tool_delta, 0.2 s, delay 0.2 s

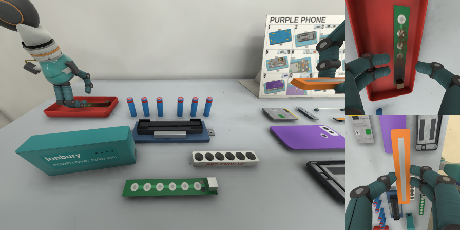R 263 66 176, -1 100 -1, 2 -1 -100, 18, tips 0 -17 145, 12 18 146, -12 18 146. L -302 202 351, -1 96 27, 0 -27 96, 38, tips 0 29 130, 12 -26 131, -12 -26 131. Base. Head 0 38. Camera 237, 0 62 79, 100 0 0

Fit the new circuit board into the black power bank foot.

R500500500500500500485t500531482i500477491m500477491 L462482444521500499495t500497500i500502500m500502500 B500500500
